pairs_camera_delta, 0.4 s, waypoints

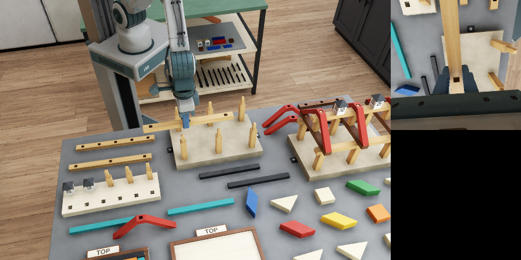R -33 -28 1087, 2 69 72, -19 -71 68, 21. Base. Camera 1816, -4 -69 -73

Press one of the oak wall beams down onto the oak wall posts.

position x=+95 y=-22 z=+11 rotation rx=+0.0 ry=+0.4 rz=-0.3 grip=-21 | base forward=+0 left=+0 turn_left=+0.0
